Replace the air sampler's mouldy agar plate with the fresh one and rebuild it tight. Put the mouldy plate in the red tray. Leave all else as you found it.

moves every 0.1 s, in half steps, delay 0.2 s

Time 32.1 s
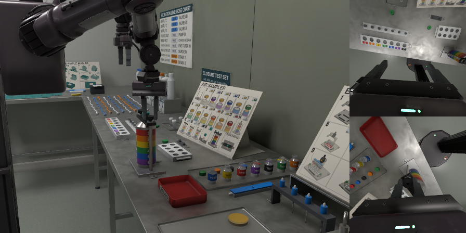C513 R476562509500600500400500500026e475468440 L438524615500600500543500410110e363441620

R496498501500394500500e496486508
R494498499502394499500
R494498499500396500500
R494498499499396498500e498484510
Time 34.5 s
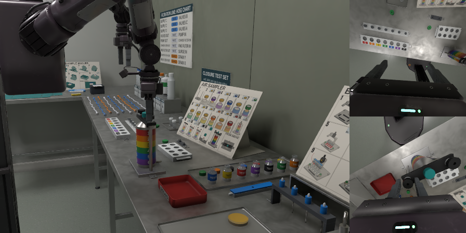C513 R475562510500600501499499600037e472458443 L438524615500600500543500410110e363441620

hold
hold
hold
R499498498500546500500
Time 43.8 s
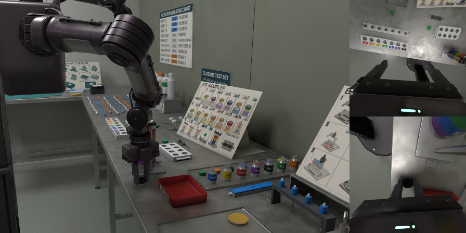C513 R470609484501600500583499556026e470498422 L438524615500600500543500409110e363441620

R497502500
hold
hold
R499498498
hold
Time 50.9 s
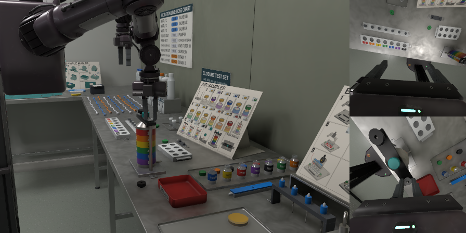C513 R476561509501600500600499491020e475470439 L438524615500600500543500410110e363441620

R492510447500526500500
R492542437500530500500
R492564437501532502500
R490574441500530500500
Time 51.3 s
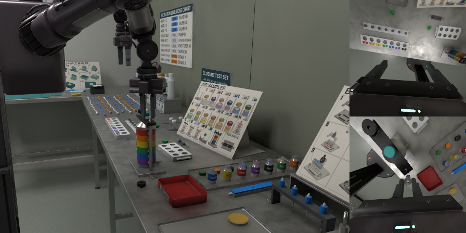C513 R474560500501600500597499475020e471467431 L438524615500600500543500410110e363441620

R490578444500530500500
R490580446500530500500e484558461
R490580444500528500500e477566459
R490580444500528500500e471562459
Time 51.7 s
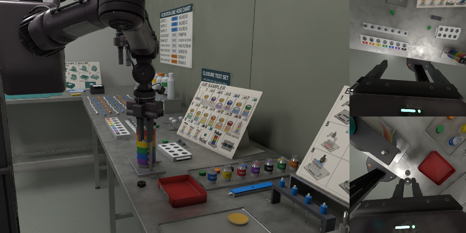C513 R473578487500600501588500452020e468478420 L438524615500600500543500410110e363441620

R493580444499530498500e467554460
R492576447500528497500e465542467
R492566455502524499500e474524475
R493554467500518500500e484522490
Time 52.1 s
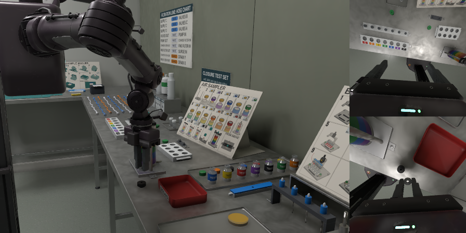C513 R471596475500600500575500434020e461492411 L438524615500600500543500410110e363441620

R496536483500512500500
R496524493
R497520497
R497518497
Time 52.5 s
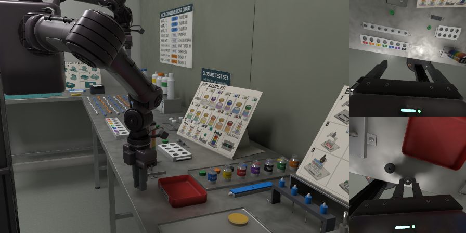C513 R471607469500600500566500425020e457497407 L438524615500600500543500410110e363441620

R499516498
R497516500
R497510500
hold
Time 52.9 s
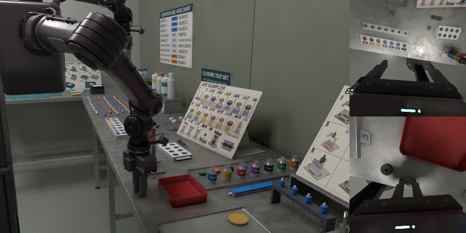C513 R470611468500600500566500425020e458498408 L438524615500600500543500410110e363441620

hold
R497498500
hold
hold
hold
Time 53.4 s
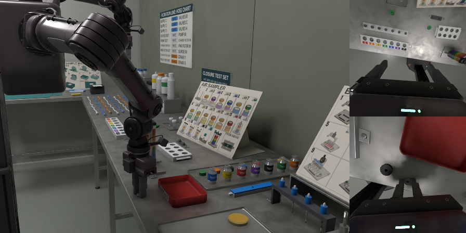C513 R470612468500600500566500425020e458499408 L438524615500600500543500410110e363441620

R497498500500500500521
hold
hold
R500500500
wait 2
R497498500
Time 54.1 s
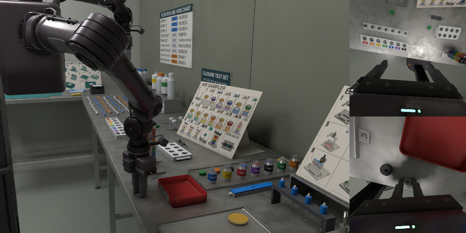C513 R470612468500600500566500425030e458499408 L438524615500600500543500410110e363441620

hold
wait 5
R496498501
hold
hold
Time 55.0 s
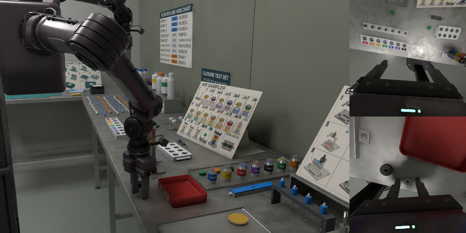C513 R470612468500600500566500425041e458499408 L438524615500600500543500410110e363441620

R498480501
R499458506500502500500
R498436520500508500500
R494422536500516500500
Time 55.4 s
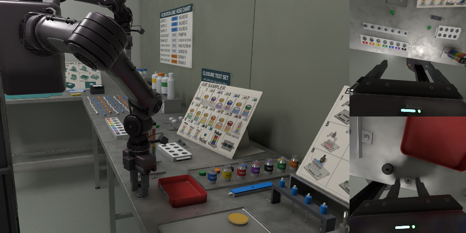C513 R470609468500600500566500425041e458498408 L438524615500600500543500410110e363441620

R492414548499522498500
R495414553498524501500
R494414556498524501500
R493414558500526500500e542468545 Le503500500
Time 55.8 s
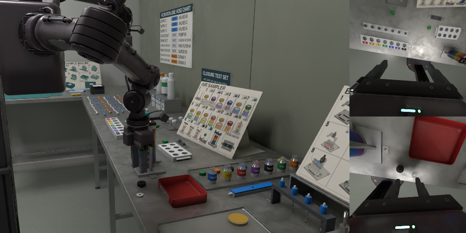C513 R469592477501600501556500417041e458495408 L438524615500600500543500410110e363441620

R493414558500526500500e542448548
R493412558500526500500e539432556
R491418562498526501500e535418565
R492428566498530501500e528416572
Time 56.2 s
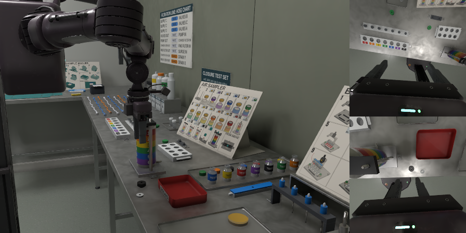C513 R469572490501600501538500407041e467488417 L438524615500600500543500410110e363441620

R493444576500532500500e520414582
R491462580501534502500e514420589
R491476577501536502500e513448588
R493486576500536500500e516476583
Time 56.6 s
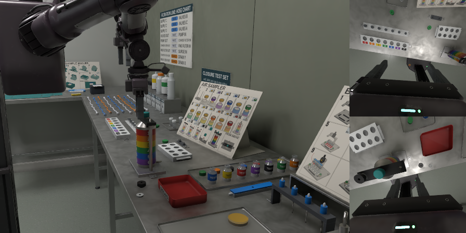C513 R467558505501600500516500401041e472469433 L438524615500600500543500410110e363441620

R493492576500536500500e516490580
R493494576503534500500e512496578
R493494573502532499500
R492496566500530500500
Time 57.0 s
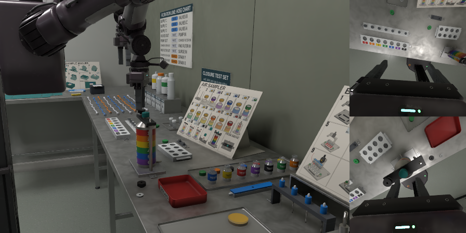C513 R466555523500600500487500401041e475461452 L438524615500600500543500410110e363441620

R495496551501524502500
R497496531503516500500
R497496513502508499500
hold
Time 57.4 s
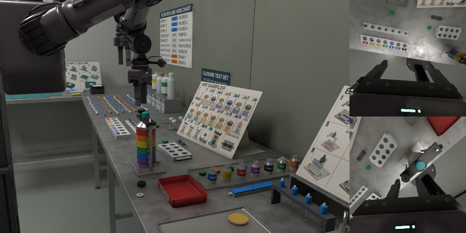C513 R465554537500600500467500405041e477461466 L438524616500600500543500410110e363441620

hold
hold
hold
hold
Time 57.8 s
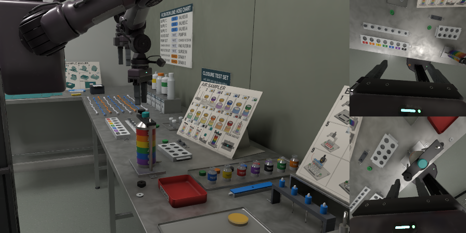C513 R465554538500600500465500406041e477461468 L438524615500600500543500410110e363441620

R499500496
hold
R499500496
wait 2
R499510498
R499524498
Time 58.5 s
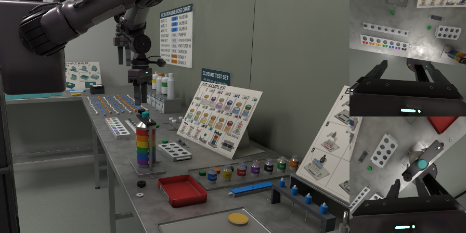C513 R465554538500600500465500406041e477462468 L438524615500600500543500410110e363441620

R499528496
R499526496
R497524497
R499520498
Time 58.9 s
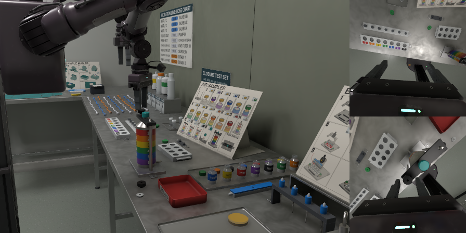C513 R465559538500600500465500406041e478464469 L438524616500600500543500410110e363441620

R499510498
hold
hold
R499498496500538500496e502504499
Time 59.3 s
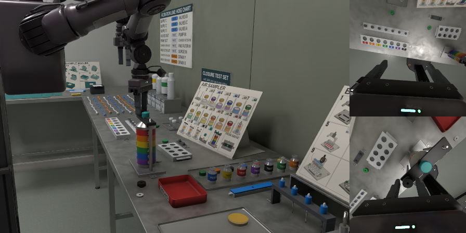C513 R465563538500600500465500406041e479466470 L438524615500600500543500410110e363441620

R500498497500578500500
R499498498500590500500e504510499
R499500498502590499500e498494501
R497500497502590499500
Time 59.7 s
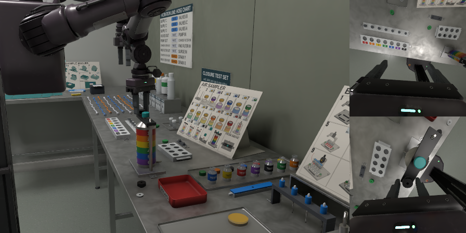C513 R465563538500600500433500426041e479468470 L438524615500600500543500410110e363441620

R497498497500584500500e504510499
R499498498501552502500
hold
R499500496
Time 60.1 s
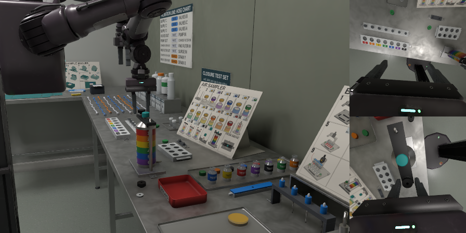C513 R465563538500600500402500481037e479468470 L438524615500600500543500410110e363441620

R499500496500500500482
hold
hold
hold
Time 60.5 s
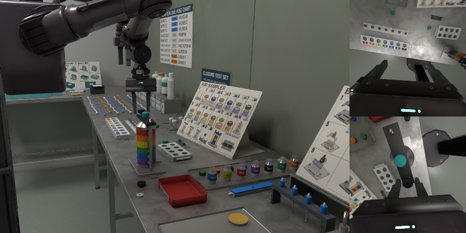C513 R465563538500600501401500484037e479469469 L438524615500600500543500410110e363441620

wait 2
R497498497500492500500
R497498497500456500490
R497498497500416500500e492482509
R497498497499398498500
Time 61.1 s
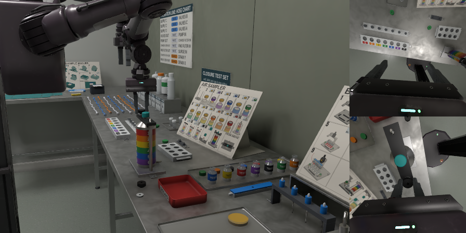C513 R465563538500600500402500482026e479469469 L438524615500600500543500410110e363441620

R497498497499396498500
R497498497500398500500e489478509
R497498497500396500500
R497498497500396500500
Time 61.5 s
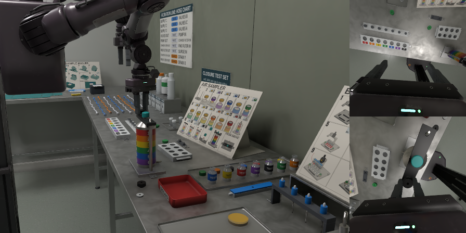C513 R465563538500600500438500422026e478465470 L438524615500600500543500410110e363441620

R497498497500398500500
R497498497499398498500e486476511
R497498497499398498500
R497498497500396500500
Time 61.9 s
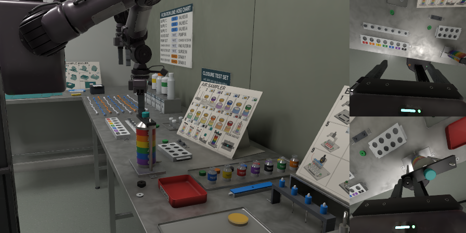C513 R465563538500600500513500401026e476460471 L438524615500600500543500410110e363441620

R497498497500396500500e486476514
R497500497499398498500
R497500497499398498500
R497500497500396500500
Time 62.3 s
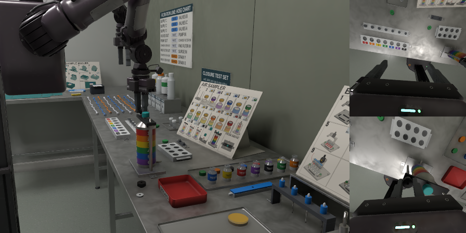C513 R465563538500600500580500440026e473454473 L438524615500600500543500410110e363441620

R497500497500396500500e479476515
R497500497500398500500
R497500497500398500500e494494508
R497500497499396498500
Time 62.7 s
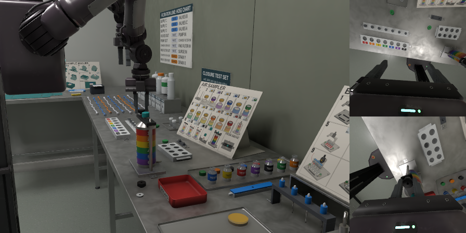C513 R465563538500600500599500515026e469449475 L438524615500600500543500410110e363441620

R497500497500396500500e504506502
R497500497500398500500
R497500497500398500511
R497500497500398500500
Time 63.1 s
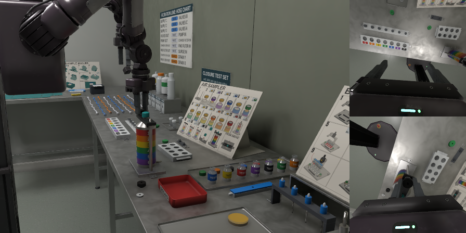C513 R465563538500600500558500581026e467448476 L438524616500600500543500410110e363441620

R497500497500404500500
R497500497500440500500
hold
hold
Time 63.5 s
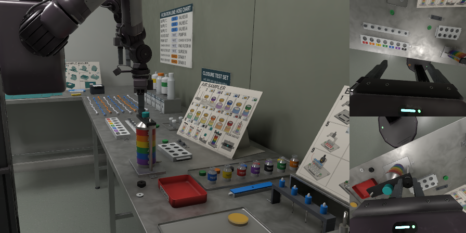C513 R465563538500600500485500599026e464444478 L438524615500600500543500410110e363441620

hold
hold
hold
R499498498500544500500
R499498498500590500500
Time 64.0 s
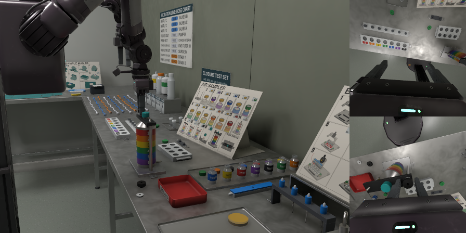C513 R465563537500600500477500597037e463444479 L438524615500600500543500410110e363441620

R500500497502604499500
R499500496502604499500
R499498496500604500500
R497498497500604500500e518522493
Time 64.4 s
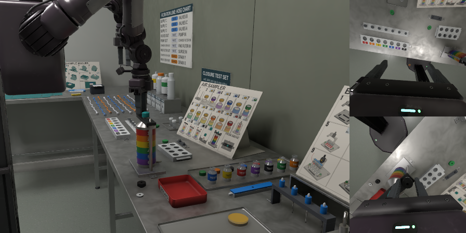C513 R465563538501600500540500592037e467447477 L438524616500600500543500410110e363441620

R499500498500604500500
R499500498502604499500
R499500498502604499500e515522493
R497500497501604502500
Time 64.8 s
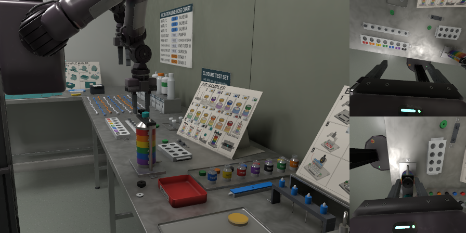C513 R465563538500600500594500535037e471453474 L438524615500600500543500410110e363441620

R499498496501604502500
R499498496500604500500
R499500498500604500500e510520500
R499500498500604500500
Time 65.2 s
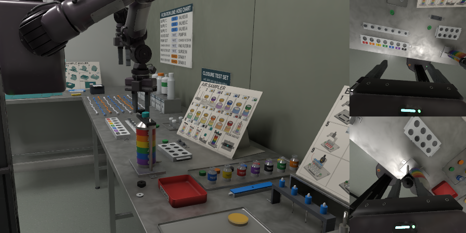C513 R465563537500600500590500456037e475458472 L438524615500600500543500410110e363441620

R497498497500606500500
R499498496500606500500
R500500497500604500500e507518499
R499500498500604500500
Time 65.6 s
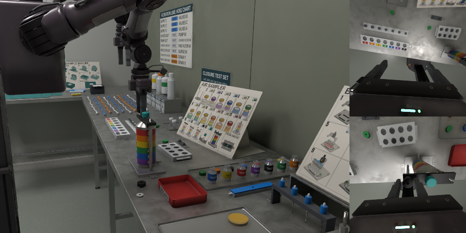C513 R465563538500600500530500404037e477463470 L438524616500600500543500410110e363441620

R497498497500604500500
R497498497500604500500e501506502
R499500498500604500500e498494504
R499500498500604500500
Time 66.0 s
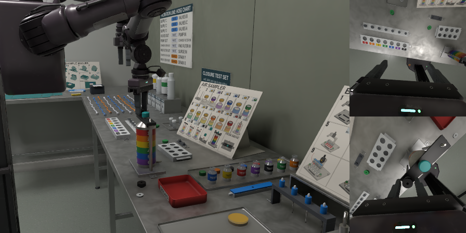C513 R465563537500600500451500413037e479468469 L438524615500600500543500410110e363441620

R499498498500604500500e501502502
R497498497500604500500e498494501
R497498497500604500500
R499500498500604500482e503508500
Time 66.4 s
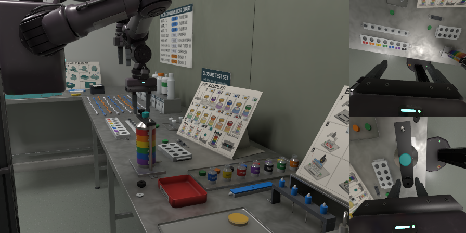C513 R465563538500600500403500475037e479468470 L438524615500600500543500410110e363441620

R500500497500604500500e501504502
R499498496500598500500
R497498497500560500500
R499498498502512499500
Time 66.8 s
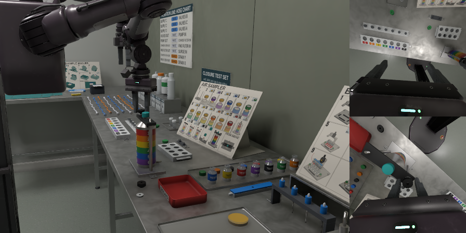C513 R465563538500600500415500552037e479468470 L438524616500600500543500410110e363441620

R499498498500456500500e497488503
R497498497500412500500
R497498497500396500500
R497498497500392500500e491478505
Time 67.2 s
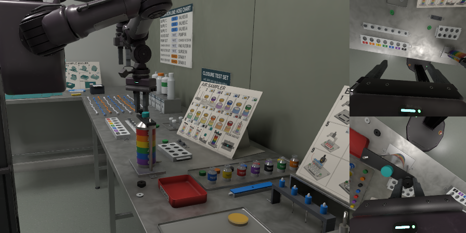C513 R465563538500600500411500545027e480469470 L438524615500600500543500410110e363441620

R497498497500392500490
R497498497500392500500
R497498497500392500500e489476509
R497498497500392500500
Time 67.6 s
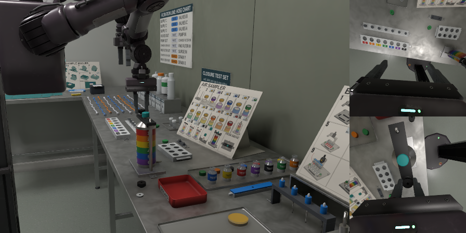C513 R465563538500600500406500465027e478464470 L438524615500600500543500410110e363441620

R497498497500392500500
R497498497500392500500e488478510
R497498497499392498500
R497498497499394498500
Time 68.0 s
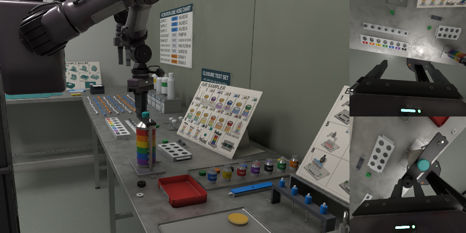C513 R465563538500600500463500407027e476460471 L438524615500600500543500410110e363441620

R497498497500392500500e483476511
R497498497500392500500
R497498497500392500500
R497498497499392498500e481476515
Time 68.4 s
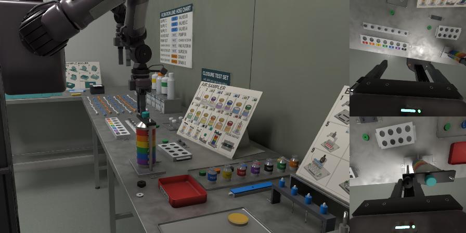C513 R465563538500600500544500410027e472454473 L438524615500600500543500410110e363441620

R497498497499392498500
R497498497499392498500
R497498497499392498500e494494508
R497498497499392498500
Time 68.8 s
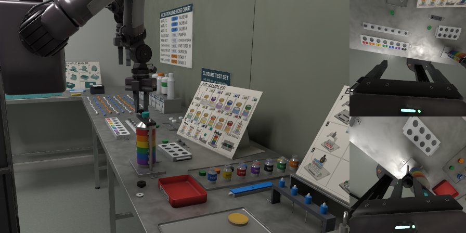C513 R465563538500600500596500473027e468449475 L438524615500600500543500410110e363441620

R497498497500392500500e501502504
R497498497500392500500e503504503
R497498497500392500500e503504503
R497498497500394500500e501502504
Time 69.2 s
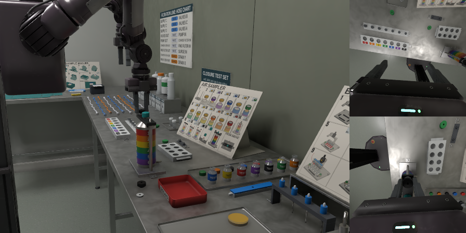C513 R465563538500600500585500553027e467447476 L438524616500600500543500410110e363441620

R497498497500394500500e503504503
R497498497500392500510
R497498497500392500500
R497500497500400500500
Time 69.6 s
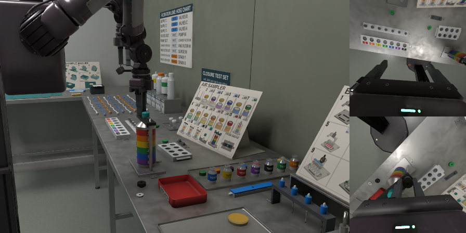C513 R465563538500600500518500598027e467447476 L438524616500600500543500410110e363441620

R497500497502438499500
hold
R502498499500498500500
hold
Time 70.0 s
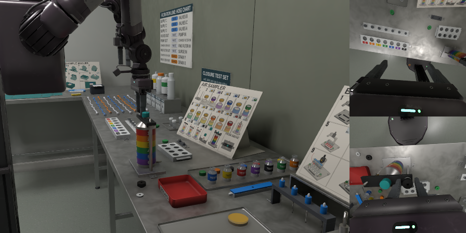C513 R465563537500600500460500592037e464444478 L438524616500600500543500410110e363441620

hold
hold
R497498497
hold
hold
